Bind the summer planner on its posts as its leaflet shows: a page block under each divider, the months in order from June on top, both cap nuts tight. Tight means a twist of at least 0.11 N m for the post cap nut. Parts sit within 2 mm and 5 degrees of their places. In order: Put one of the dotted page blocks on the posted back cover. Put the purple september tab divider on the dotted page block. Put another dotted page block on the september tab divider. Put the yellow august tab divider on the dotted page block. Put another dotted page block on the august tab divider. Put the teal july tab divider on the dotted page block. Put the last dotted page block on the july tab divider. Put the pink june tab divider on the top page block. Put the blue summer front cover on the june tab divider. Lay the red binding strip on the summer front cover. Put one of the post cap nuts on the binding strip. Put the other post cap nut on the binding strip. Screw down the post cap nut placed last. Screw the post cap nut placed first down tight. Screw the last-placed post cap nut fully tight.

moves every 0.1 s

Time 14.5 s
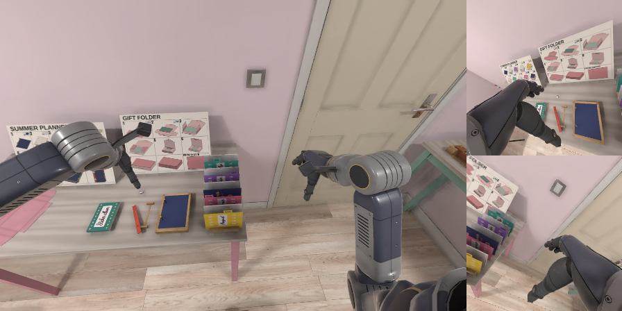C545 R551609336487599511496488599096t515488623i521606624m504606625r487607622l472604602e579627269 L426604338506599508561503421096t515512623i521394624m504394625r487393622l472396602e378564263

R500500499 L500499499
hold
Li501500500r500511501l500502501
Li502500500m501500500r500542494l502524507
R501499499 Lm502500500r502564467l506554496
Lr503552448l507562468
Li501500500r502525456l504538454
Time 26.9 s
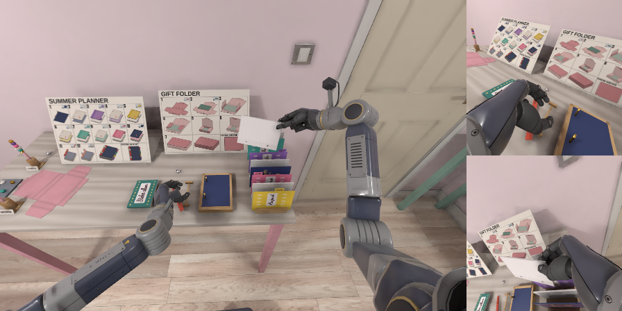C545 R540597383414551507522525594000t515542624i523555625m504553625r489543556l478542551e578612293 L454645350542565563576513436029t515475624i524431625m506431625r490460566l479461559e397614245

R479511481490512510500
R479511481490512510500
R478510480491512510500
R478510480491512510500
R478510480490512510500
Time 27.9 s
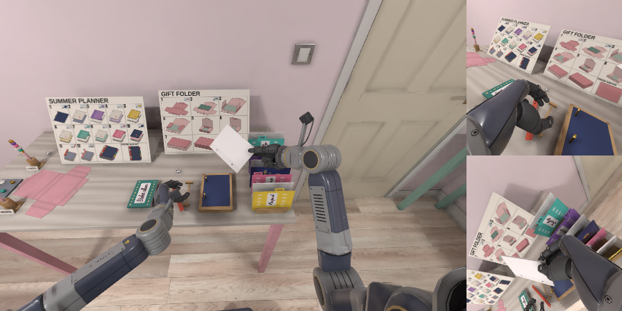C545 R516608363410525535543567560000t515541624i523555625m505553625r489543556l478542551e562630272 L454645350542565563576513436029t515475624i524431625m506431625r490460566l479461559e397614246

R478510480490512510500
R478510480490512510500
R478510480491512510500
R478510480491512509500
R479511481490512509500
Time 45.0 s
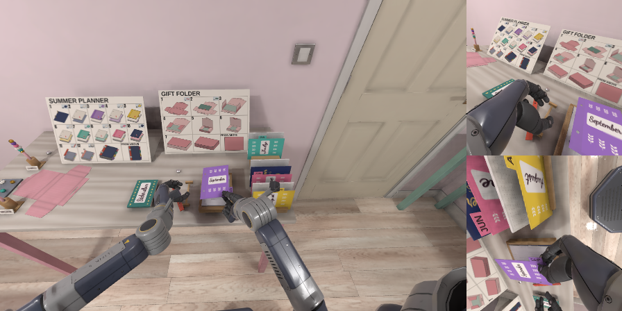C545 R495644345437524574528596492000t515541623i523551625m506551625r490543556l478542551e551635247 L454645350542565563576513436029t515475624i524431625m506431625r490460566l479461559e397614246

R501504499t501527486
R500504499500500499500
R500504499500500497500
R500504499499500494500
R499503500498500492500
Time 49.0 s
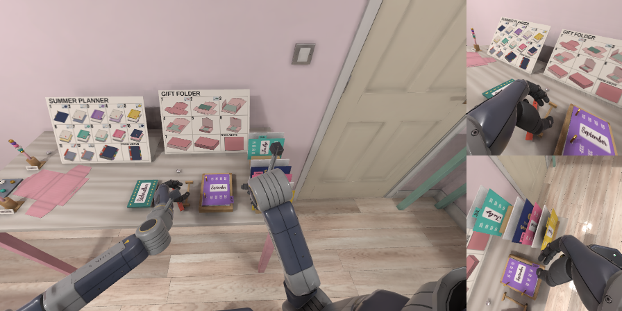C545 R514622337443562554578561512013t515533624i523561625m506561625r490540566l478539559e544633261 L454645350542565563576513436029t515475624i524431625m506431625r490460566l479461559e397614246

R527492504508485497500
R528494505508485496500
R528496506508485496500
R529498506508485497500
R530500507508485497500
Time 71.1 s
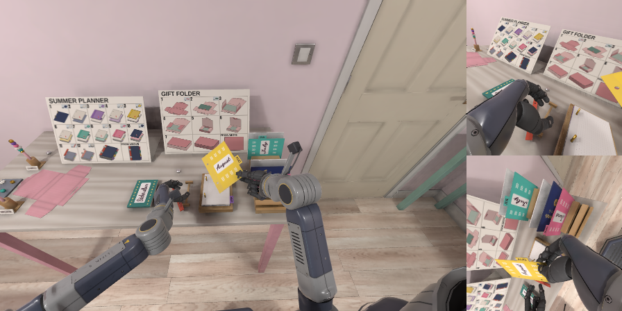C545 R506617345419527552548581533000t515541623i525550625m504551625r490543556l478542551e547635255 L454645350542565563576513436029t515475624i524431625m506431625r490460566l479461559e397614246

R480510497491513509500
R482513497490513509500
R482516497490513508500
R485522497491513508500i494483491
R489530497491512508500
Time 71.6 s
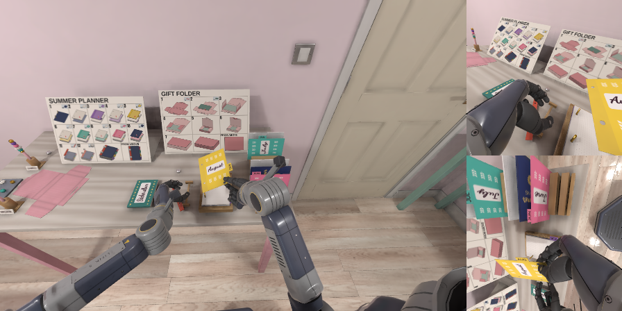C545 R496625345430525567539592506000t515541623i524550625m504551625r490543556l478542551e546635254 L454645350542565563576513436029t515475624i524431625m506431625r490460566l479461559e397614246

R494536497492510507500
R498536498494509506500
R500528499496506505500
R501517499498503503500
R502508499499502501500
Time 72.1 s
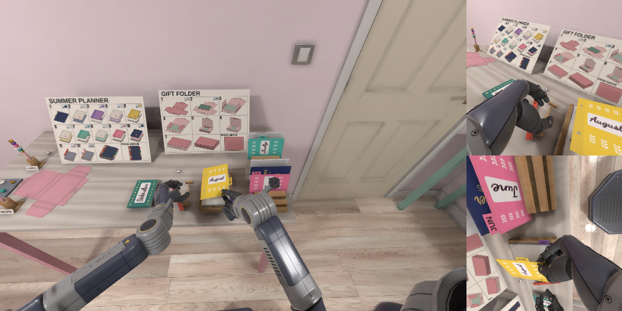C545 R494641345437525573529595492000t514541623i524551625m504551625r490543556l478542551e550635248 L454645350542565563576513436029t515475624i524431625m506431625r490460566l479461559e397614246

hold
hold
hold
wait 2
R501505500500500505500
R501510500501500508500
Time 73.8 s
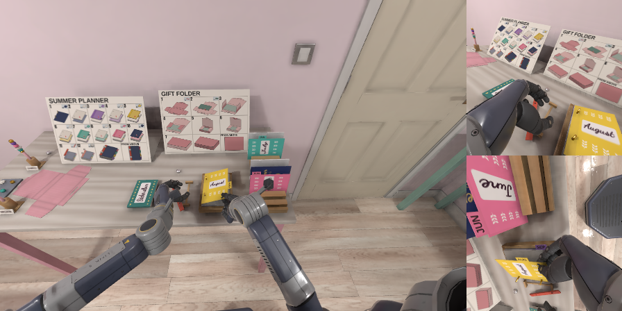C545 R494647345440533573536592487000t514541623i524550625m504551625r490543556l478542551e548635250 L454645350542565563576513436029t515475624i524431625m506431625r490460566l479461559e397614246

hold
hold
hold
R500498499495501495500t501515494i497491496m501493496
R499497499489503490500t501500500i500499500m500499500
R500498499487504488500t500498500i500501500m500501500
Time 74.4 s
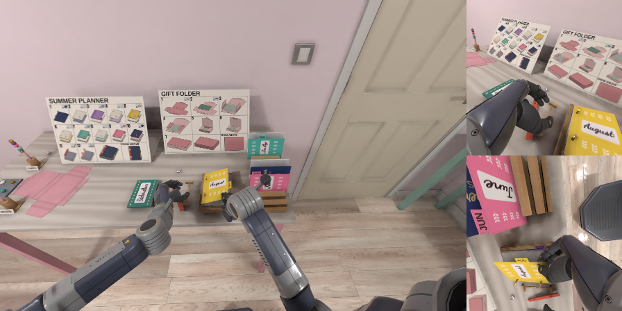C545 R494647345445543571542588479000t514540624i523551625m505552625r490543556l478542551e544634255 L454645350542565563576513436029t515475624i524431625m506431625r490460566l479461559e397614246

R501501498487504488500t500497500i500503500m499502500
R502502496488503489500t500497499i500504499m499504499
R505502494490502490500t500495500i501508500m500506500r500499502l500499501
R509502490493502493500i500507500m501506500r500500504l501498505
R512497486496500496500t501497501m502504501r500499505l500499503
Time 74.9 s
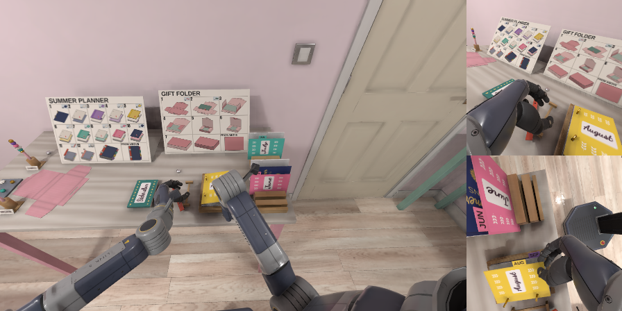C545 R496649342459566563556573460010t514534624i524559625m504559625r490542558l478541552e537631264 L454645350542565563576513436029t515475624i524431625m506431625r490460566l479461559e397614246

R514480488501494497500r501497505l501498506
R515463492506488496500r500498504
R515455494508485496500r500498503
R514455495509484496500r500500502l500500502
R515458497509485496500r500500502
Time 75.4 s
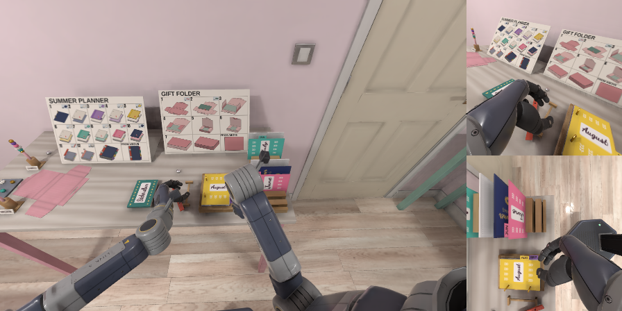C545 R504631338450563559568571481013t515533624i524561625m506560626r490540564l479539558e538631265 L454645350542565563576513436029t515475624i524431625m506431625r490460566l479461559e397614246

R516462499508485496500e490497504
R519469504508485496500e490497502
R521475508509484496500r500500501
R525481512509485496500
R526487515508485496500
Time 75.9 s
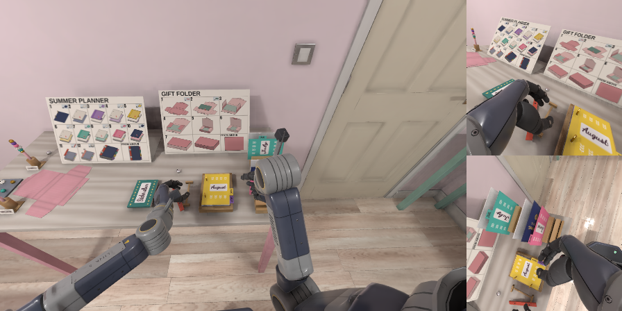C545 R514615341438559553574566513013t515533624i524561625m506560626r490540566l478539559e537630268 L454645350542565563576513436029t515475624i524431625m506431625r490460566l479461559e397614246

R528492519508485496500
R529496522509484496500
R530499523509484496500
R531500523509485496500
R531500524509485496500
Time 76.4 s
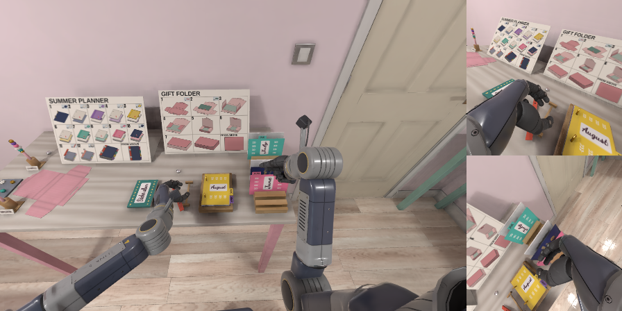C545 R529612353428556541570556545013t515533624i524561625m506560626r490540566l478539559e543630271 L454645350542565563576513436029t515475624i524431625m506431625r490460566l479461559e397614246

R530500525509485496500
R530499524508485496500
R530499524508485496500
R530499524509485496500
R530499524509485496500
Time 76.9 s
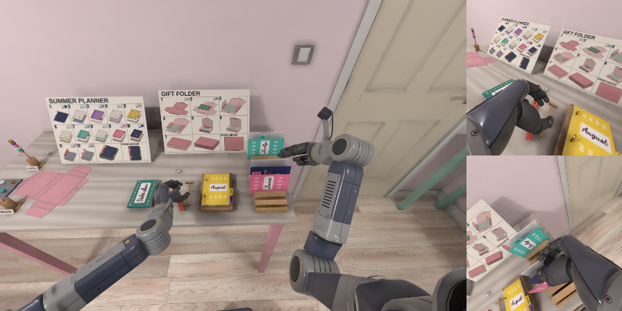C545 R545612367422556528556542572013t515533624i524561625m506560626r490540566l478539559e549627280 L454645350542565563576513436029t515475624i524431625m506431625r490460566l479461559e397614246

R529499524509485495500
R528500525509485495500
R526501526509485496500
R523502527509485496500
R517505530508485496500
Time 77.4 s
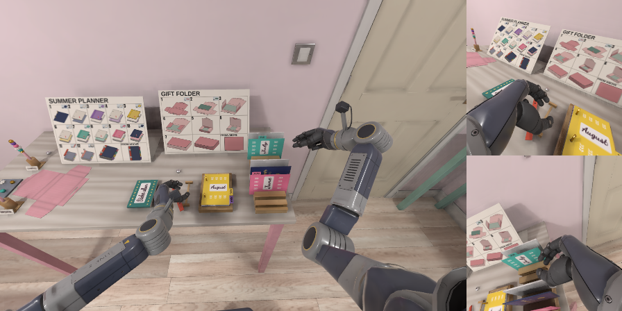C545 R560613381420559513534525591013t515533624i524561625m506560626r490540566l478539559e559618293 L454645350542565563576513436029t515475624i524431625m506431625r490460566l479461559e397614246

R511509533508485496500
R503512534508486496500
R496513533507488496500
R493513531507489496500
R493512526506491496500
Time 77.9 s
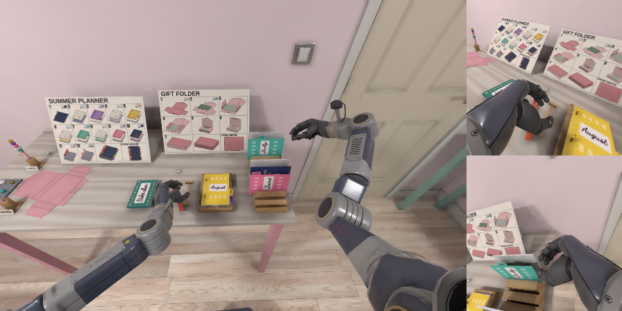C545 R562620399422563501509510599013t515533624i524561625m506560626r490540566l478539559e567603305 L454645350542565563576513436029t515475624i524431625m506431625r490460566l479461559e397614245

R495508517504494497500
R496504509
hold
R498500499
hold
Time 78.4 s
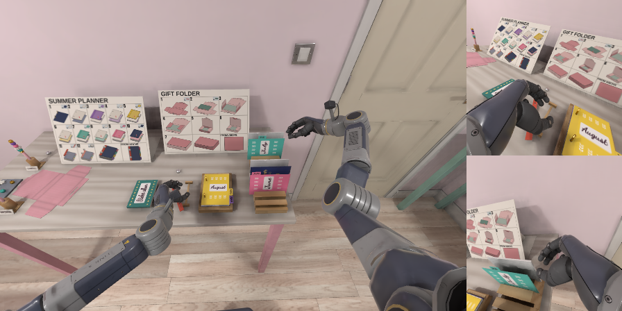C545 R560622404424565499504507600013t515533624i524561625m506560626r490540566l478539559e569597308 L454645350542565563576513436029t515475624i524431625m506431625r490460566l479461559e397614245

hold
hold
R499499499500499500500
R498499499
R492499499501500499500
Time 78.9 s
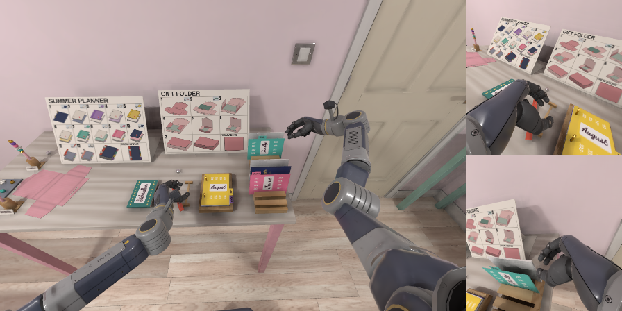C545 R560622405424565498503507600013t515533624i524561625m506560626r490540566l478539559e569597309 L454645350542565563576513436029t515475624i524431625m506431625r490460566l479461559e397614245

R485499498
R483500498
R484501498
R487500498
R490499498
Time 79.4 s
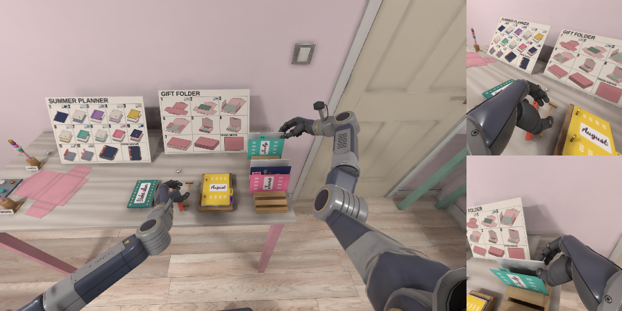C545 R552623404424565499504506600013t515533624i524561625m506560626r490540566l478539559e564601307 L454645350542565563576513436029t515475624i524431625m506431625r490460566l479461559e397614245

R494499499
R498499499
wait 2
Rt500505500i500496500m501495499
hold
Rm500495500
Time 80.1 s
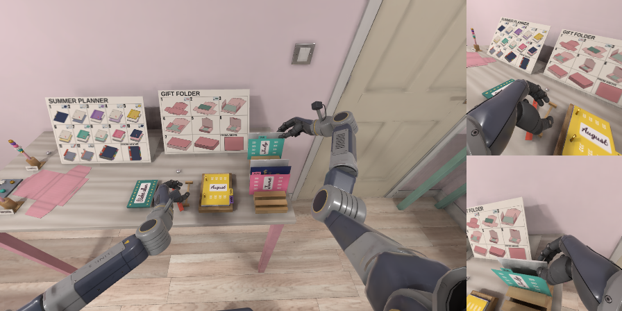C545 R551623404424565499503506600006t515536624i524558625m507557625r490540566l478539559e563601307 L454645350542565563576513436029t515475624i524431625m506431625r490460566l479461559e397614245

Rt500504500i500496500m500496500
Rt500504500i500496500m500496500
Rt500499500i500496500m500499500
Ri500495500
R500497499t501510497i499497499m499496498r500500499
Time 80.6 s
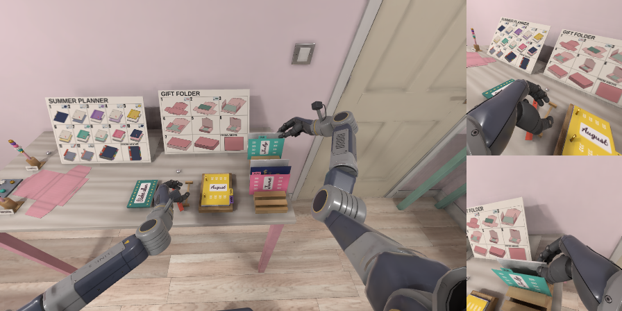C545 R551623404424565499503506600003t515536625i524554626m506554626r490540566l478539559e563601307 L454645350542565563576513436029t515475624i524431625m506431625r490460566l479461559e397614245

R500495499t502523491i498493496m499490495r500500497l501500498
Rt504533484i497489494m499486492
R500498499t504532484i496486493m499485491r500500497l501501497
Rt504530485r500500497
Rl501500498
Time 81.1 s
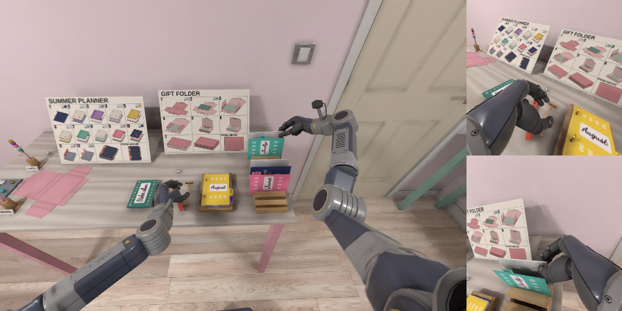C545 R551622404424565499503506600000t515541624i522554625m506553625r490540562l479540556e563601307 L454645350542565563576513436029t515475624i524431625m506431625r490460566l479461559e397614245

R500496499r500500497l500500498
R500486500i499485493l500500498
R500473500
R499461502r500501497l500501498
R499453503
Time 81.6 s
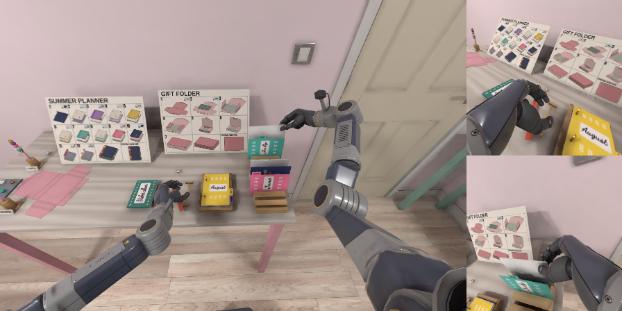C545 R550611405424565499504506600000t514541624i522554625m505553625r490540559l479540554e563597309 L454645350542565563576513436029t515475624i524431625m506431625r490460566l479461559e397614245

R499450503
R497453501498502501500t504529485r500501499l500501498
R490467492495506505500
R483482483493509509500
R480498477492511510500t504529486r499501499
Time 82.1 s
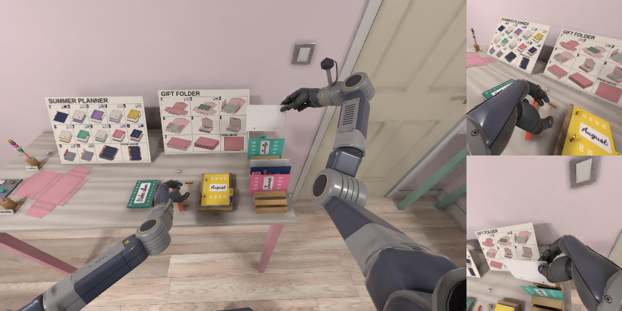C545 R546591403420560501511513599000t515541624i522554625m505553625r490541557l478542551e561594312 L454645350542565563576513436029t515475624i524431625m506431625r490460566l479461559e397614245

R479508475491511510500
R479512474491511511500
R480512474491511511500
R480513474490511511500
R479513475490511511500
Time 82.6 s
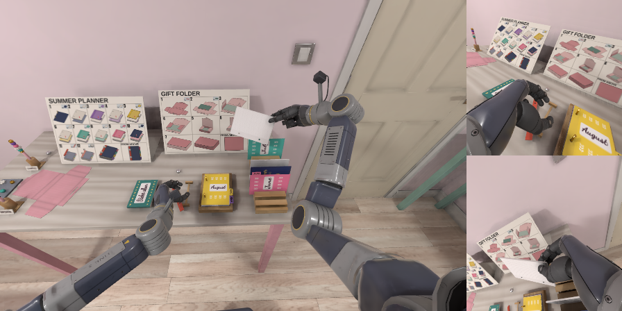C545 R534596390411544512528533590000t514541624i522554625m505553625r490542556l478542551e550611300 L454645350542565563576513436029t515475624i524431625m506431625r490460566l479461559e397614245

R479512475491511511500
R480512474491512511500
R480512474491511510500
R479512474491511510500
R479512475490511511500
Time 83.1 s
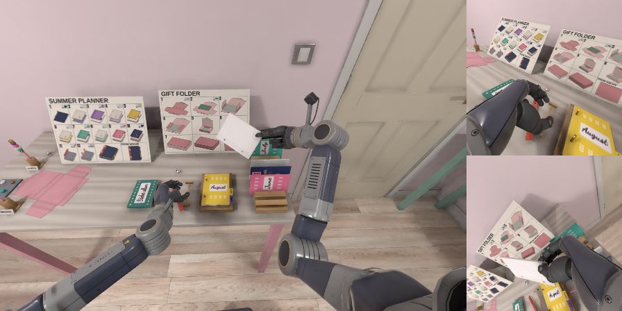C545 R523603377408530526539554574000t515541624i522554625m505553624r490542556l478542551e541623285 L454645350542565563576513436029t515475624i524431625m506431625r490460566l479461559e397614246

R479511475491511511500t503529485m500486492r500501500
R479511474491511511500
R479512474491511511500
R479512475491512510500
R479512474491512510500
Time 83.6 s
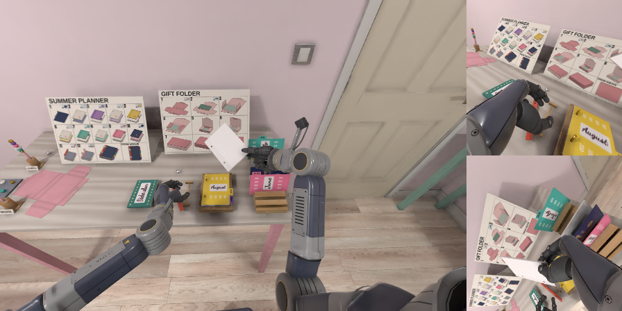C545 R511609364411517543540574554000t514541624i522554625m504553624r490543556l478542551e539631267 L454645350542565563576513436029t515475624i524431625m506431625r490460566l479461559e397614246

R479512474491511511500
R479512475490511511500
R479513476490511511500t502529486
R480516476491511511500
R482521478491512511500
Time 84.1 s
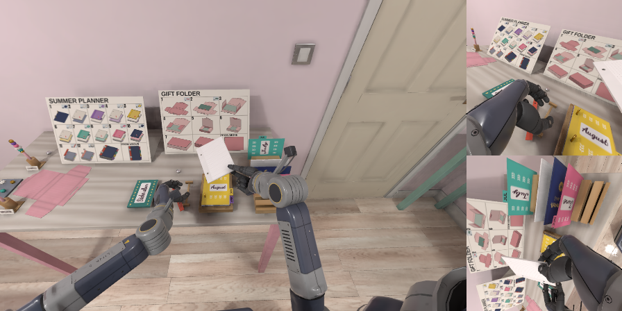C545 R500617351420509559533589531000t514541624i522554625m504553624r490543556l478542551e545635252 L454645350542565563576513436029t515475624i524431625m506431625r490460566l479461559e397614246

R485526481491512510500
R489533486492511510500
R493539491492510509500
R497538495493508508500
R500533497495506506500
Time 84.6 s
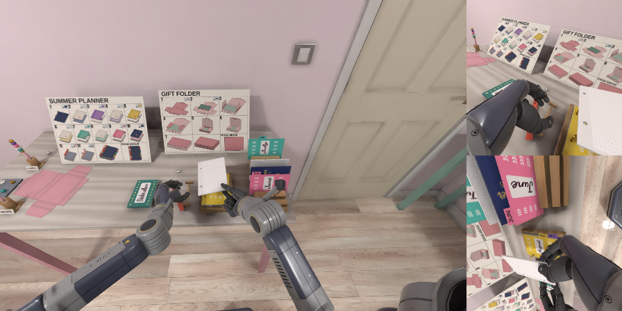C545 R494635345432506573521597511000t514540624i522554625m504553624r490543556l478542551e554635242 L454645350542565563576513436029t515475624i524431625m506431625r490460566l479461559e397614246

R501522498497504503500
R501511499499502502500
R500504499
hold
hold
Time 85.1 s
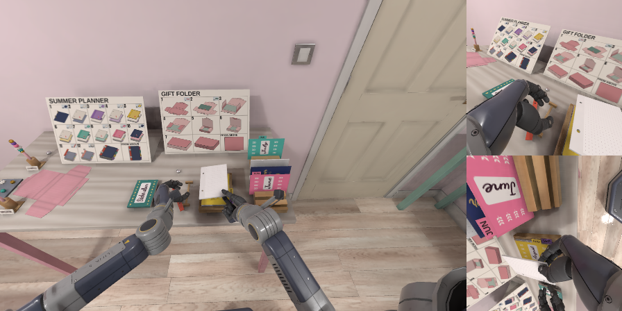C545 R494642345434506575518598507000t514540624i522554625m504553624r490543556l478542551e557635240 L454645350542565563576513436029t515475624i524431625m506431625r490460566l479461559e397614246

hold
hold
R502503500499502497500
R503507501499504494500
R501507501499503495500
R501505500
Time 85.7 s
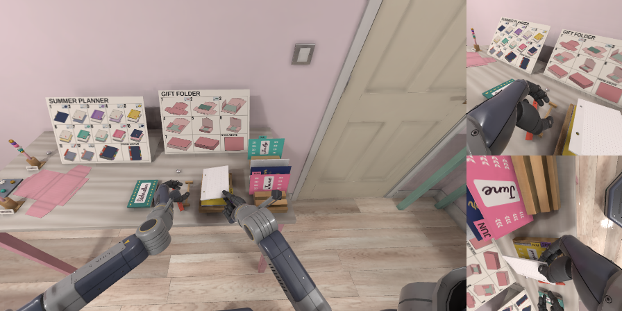C545 R495644346438511577524597505000t514540624i522554625m504553624r490543556l478542551e556635241 L454645350542565563576513436029t515475624i524431625m506431625r490460566l479461559e397614246

R501505499500500499500
R501506499500500498500t501529486m501486493
R500505499499500497500
R499503499498500496500
R499501499497500496500
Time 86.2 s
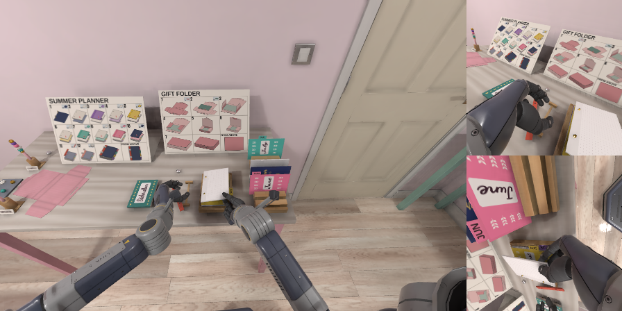C545 R495647346439516577529596503000t513540624i521554625m501552624r490543556l478542551e555635242 L454645350542565563576513436029t515475624i524431625m506431625r490460566l479461559e397614246

R499500500497501496500
R500500499498501497500
R500500499
hold
hold
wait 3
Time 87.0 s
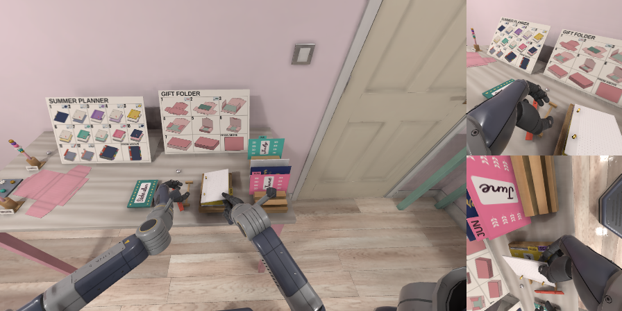C545 R495648346440521577533595500000t513540624i521554625m501552624r490543556l478542551e553635244 L454645350542565563576513436029t515475624i524431625m506431625r490460566l479461559e397614246

R499500499
hold
hold
R499498499494501495500t500523490i499488495
R498497499489503490500t500508497i500496498m501496498
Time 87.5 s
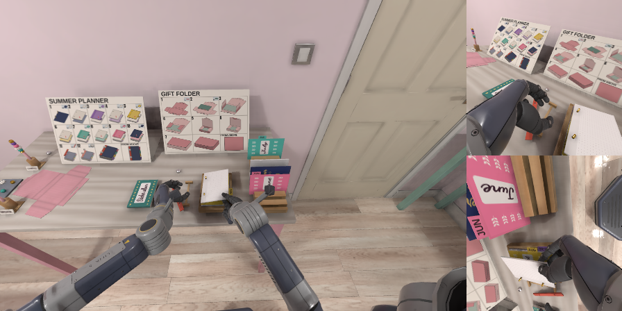C545 R494648346442528577537593494000t513540624i522554625m501552624r490543556l478542551e550635245 L454645350542565563576513436029t515475624i524431625m506431625r490460566l479461559e397614246

R499498498487505489500t500499500i500501500m500501500
R500500497487505489500t500498500i499502500m499502500
R502500495488504489500t500497500i499503500m499503500
R504500493489504491500t499498500
R509500489492503494500t500498500i501502500m501502500r500499502l500499501
